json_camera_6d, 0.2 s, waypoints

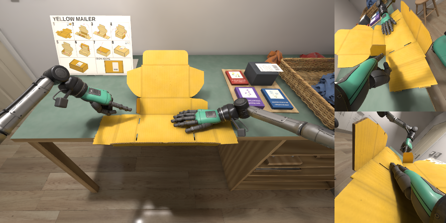R 114 89 665, -39 62 69, -92 -28 -27, 30, tips 56 104 74, 27 144 97, 5 154 101, -18 145 97, -39 123 85. L -250 18 616, -7 69 72, -96 16 -25, 0, tips 30 -83 87, 23 -144 97, 5 -40 64, -10 -38 59, -21 -38 55. Base. Head 0 41. Camera 1318, 0 -68 -73
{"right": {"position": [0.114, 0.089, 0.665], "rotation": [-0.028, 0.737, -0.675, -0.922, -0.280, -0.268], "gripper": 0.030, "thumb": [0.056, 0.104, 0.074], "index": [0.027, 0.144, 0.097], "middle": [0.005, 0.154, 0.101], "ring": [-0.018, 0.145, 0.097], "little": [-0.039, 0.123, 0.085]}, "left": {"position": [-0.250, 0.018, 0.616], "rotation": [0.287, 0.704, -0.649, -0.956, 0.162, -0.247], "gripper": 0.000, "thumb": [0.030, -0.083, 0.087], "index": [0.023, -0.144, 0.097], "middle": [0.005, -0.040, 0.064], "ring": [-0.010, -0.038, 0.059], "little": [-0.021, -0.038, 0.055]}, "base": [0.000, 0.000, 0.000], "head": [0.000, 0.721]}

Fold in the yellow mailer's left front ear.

{"right": {"position": [0.118, 0.101, 0.674], "rotation": [-0.025, 0.728, -0.685, -0.945, -0.240, -0.220], "gripper": 0.015, "thumb": [0.056, 0.104, 0.074], "index": [0.027, 0.136, 0.105], "middle": [0.005, 0.138, 0.116], "ring": [-0.017, 0.141, 0.102], "little": [-0.040, 0.122, 0.086]}, "left": {"position": [-0.284, 0.039, 0.604], "rotation": [0.232, 0.714, -0.660, -0.968, 0.103, -0.229], "gripper": 0.000, "thumb": [0.030, -0.082, 0.086], "index": [0.027, -0.147, 0.093], "middle": [0.005, -0.040, 0.064], "ring": [-0.010, -0.037, 0.059], "little": [-0.021, -0.038, 0.055]}, "base": [0.000, 0.000, 0.000], "head": [0.000, 0.721]}
